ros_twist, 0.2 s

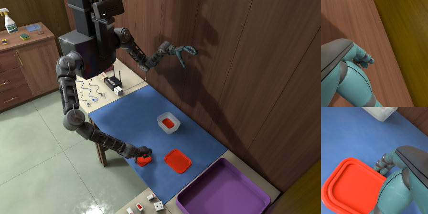R 560 -216 12, 1 2 -100, 32 95 2, 96, tips 15 -9 123, 24 102 124, 7 104 125, -10 40 66. L 590 242 557, 88 -28 -38, -43 -10 -90, 96, tips 15 12 123, 21 -106 124, 4 -106 125, -13 -107 122. Base. Camera 1040 -880 1312, -35 62 -70, 84 54 6

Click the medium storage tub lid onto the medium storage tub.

right_twist: {linear: {x: 0.000, y: 0.000, z: 0.000}, angular: {x: 0.00, y: 0.00, z: 0.00}}
right_gripper: {position: 0.081}
right_thumb: {thumb_x: 0.000, thumb_y: 0.020, thumb_z: 0.007}
right_index: {index_x: -0.004, index_y: -0.019, index_z: 0.006}
right_middle: {middle_x: 0.000, middle_y: -0.002, middle_z: 0.002}
right_ring: {ring_x: 0.000, ring_y: 0.000, ring_z: 0.000}
left_twist: {linear: {x: 0.000, y: 0.000, z: 0.000}, angular: {x: 0.00, y: 0.00, z: 0.00}}
left_gripper: {position: 0.096}
left_thumb: {thumb_x: 0.000, thumb_y: 0.000, thumb_z: 0.000}
left_index: {index_x: 0.000, index_y: 0.000, index_z: 0.000}
left_middle: {middle_x: 0.000, middle_y: 0.000, middle_z: 0.000}
left_ring: {ring_x: 0.000, ring_y: 0.000, ring_z: 0.000}
cmd_vel: {linear: {x: 0.000, y: 0.000}, angular: {z: 0.00}}
